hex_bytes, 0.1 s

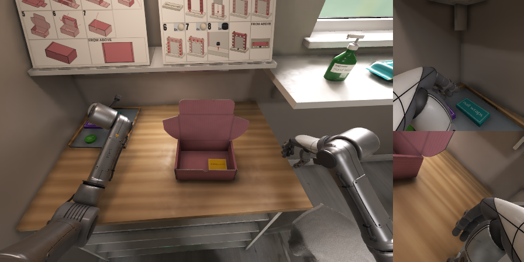R 370 551 395, 0 100 0, -31 0 95, 36, tips 14 25 134, 25 77 135, 7 77 135, -11 77 132. L -412 518 638, 6 79 61, 92 19 -34, 103, tips 9 8 133, 25 -111 135, 6 -111 135, -11 -112 131. Base. Head 2 45. Camera 1372, 0 71 71, 100 0 0

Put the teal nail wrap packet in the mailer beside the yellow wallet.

800800800800800800A6F80080080080080080080080080080080080084B72588A86084A70900E800800800800800800800800800800800800800800800800800
